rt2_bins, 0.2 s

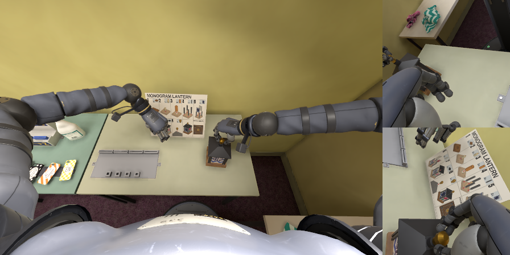R 426 -119 206, 0 0 -100, 60 80 0, 18, tips 14 27 124, 24 59 126, 7 62 126, -10 40 66, -21 39 59. L 452 165 176, 0 -1 -100, 56 83 0, 39, tips 15 -20 124, 24 -74 126, 6 -74 125, -10 -40 66, -21 -39 59. Base. Camera 121 3 758, 55 2 -84, 4 -100 0

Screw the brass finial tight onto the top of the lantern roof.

0 128 128 127 126 128 104 251 129 134 127 128 128 127 127 123 126 128 128 126 128 128 126 128 128 128 128 128 128 151 128 128 128 128 128 128 128 128 128 128 128 128 128 128 128 128 128 128
